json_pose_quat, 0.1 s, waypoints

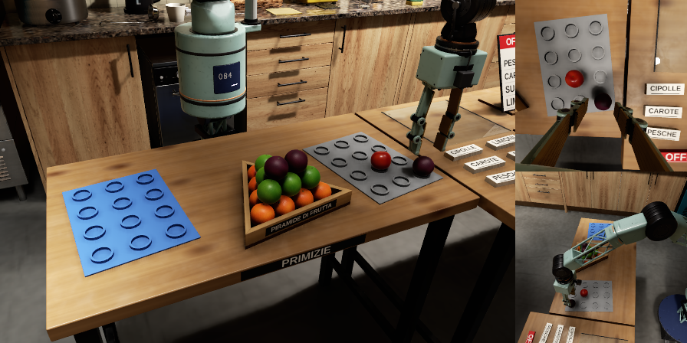R 1014 97 103, -1 -1 -100, 27 96 -1, 66. Base. Camera 1545 -789 591, -70 47 -53, 55 84 2
{"arm": {"position": [1.014, 0.097, 0.103], "rotation": [0.003, -0.139, -0.990, 0.006], "gripper": 0.066}, "base": [0.000, 0.000, 0.000]}

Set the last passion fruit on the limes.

{"arm": {"position": [1.015, 0.103, 0.091], "rotation": [-0.003, -0.145, -0.989, -0.002]}, "base": [0.000, 0.000, 0.001]}
